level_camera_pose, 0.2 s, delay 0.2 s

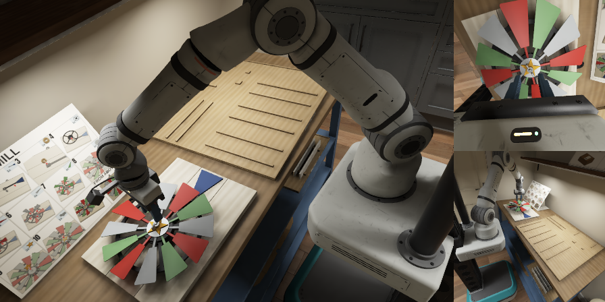R -264 620 447, 0 100 0, -75 0 67, 36. Base. Camera 744, -9 70 71, 99 13 0
R434655362500600500425500567036 B500500500

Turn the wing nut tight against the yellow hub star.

R439643362500600500425500567070
